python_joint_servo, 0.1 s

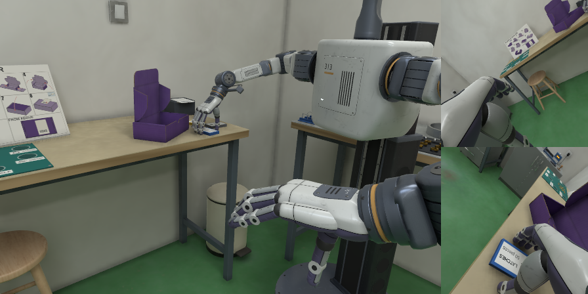R joints 91 115 -106 120 96 -42 -24, 346 -474 835, 0 0 -100, 92 38 0, 78, tips 15 0 124, 21 93 125, 4 93 125, -12 94 122, -28 95 107. L joints 98 68 -113 61 -13 65 89, 602 438 930, 23 -39 -89, -46 76 -45, 96, tips 15 12 123, 21 -104 125, 4 -107 126, -13 -107 122, -27 -101 104. Torso joints 610. Camera 829 751 1186, -38 -87 -31, -92 39 3
right.servo_j([1.587, 2.010, -1.847, 2.101, 1.678, -0.740, -0.415])
right.gripper.move(0.078)
right.move_thumb(0.015, 0.000, 0.124)
right.move_index(0.021, 0.093, 0.125)
right.move_middle(0.004, 0.093, 0.125)
right.move_ring(-0.012, 0.094, 0.122)
right.move_little(-0.028, 0.095, 0.107)
left.servo_j([1.705, 1.183, -1.972, 1.058, -0.226, 1.132, 1.546])
left.gripper.move(0.096)
left.move_thumb(0.015, 0.012, 0.123)
left.move_index(0.021, -0.104, 0.125)
left.move_middle(0.004, -0.107, 0.126)
left.move_ring(-0.013, -0.107, 0.122)
left.move_little(-0.027, -0.101, 0.104)
torso.move(0.610)

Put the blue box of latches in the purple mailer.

right.servo_j([1.588, 2.010, -1.846, 2.102, 1.678, -0.741, -0.415])
right.gripper.move(0.068)
right.move_thumb(0.015, 0.006, 0.124)
right.move_index(0.021, 0.088, 0.125)
right.move_middle(0.004, 0.088, 0.125)
right.move_ring(-0.012, 0.090, 0.122)
right.move_little(-0.028, 0.091, 0.109)
left.move_index(0.021, -0.106, 0.125)
left.move_little(-0.028, -0.104, 0.102)
